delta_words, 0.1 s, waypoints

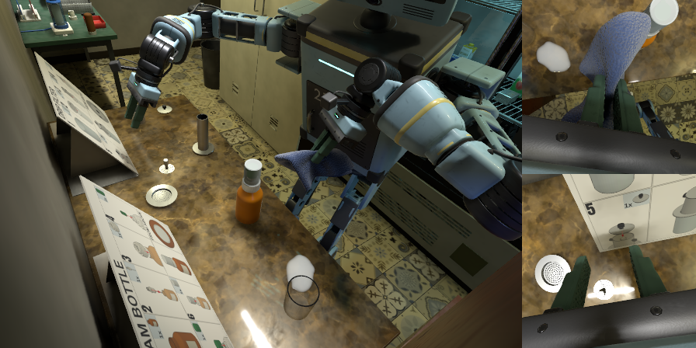R -325 517 757, -39 88 -27, -58 0 82, 45. L 174 430 548, -41 91 -10, -25 0 97, 11. Base. Camera 1524, 7 67 74, 99 -11 0

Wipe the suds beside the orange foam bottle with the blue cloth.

R left 1 up 1 tipaway 0 L down 62 near 53 cw 1 close 5 B500500500
